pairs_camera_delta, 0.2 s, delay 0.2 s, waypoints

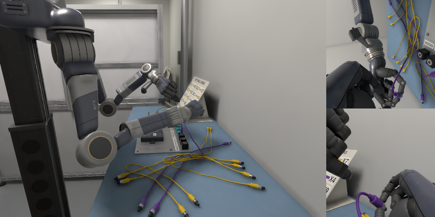R 148 24 886, 21 38 90, 70 -70 13, 2, tips 17 34 106, 18 58 108, 7 45 63, -10 43 56, -22 42 51. L 71 -46 895, 82 57 8, 9 -27 96, 13, tips 15 -27 125, 15 -66 125, 6 -44 75, -10 -40 66, -22 -39 59. Base. Camera 405, -1 -96 -26

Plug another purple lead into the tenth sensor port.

R: position x=-8 y=-1 z=+3 rotation rx=-0.2 ry=+0.1 rz=+0.0 grip=-2 thumb thumb_x=+1 thumb_y=+6 thumb_z=-2 index index_x=+2 index_y=-7 index_z=-5 middle middle_x=+0 middle_y=+0 middle_z=+1 ring ring_x=+0 ring_y=+0 ring_z=+0 little little_x=+0 little_y=+0 little_z=+0 | L: position x=+20 y=+11 z=-18 rotation rx=-0.5 ry=+3.9 rz=-1.2 grip=-1 thumb thumb_x=+0 thumb_y=+0 thumb_z=+0 index index_x=+0 index_y=+0 index_z=+0 middle middle_x=+0 middle_y=+0 middle_z=-1 ring ring_x=+0 ring_y=+0 ring_z=+0 little little_x=+0 little_y=+0 little_z=+0 | base forward=+0 left=+0 turn_left=+0.0
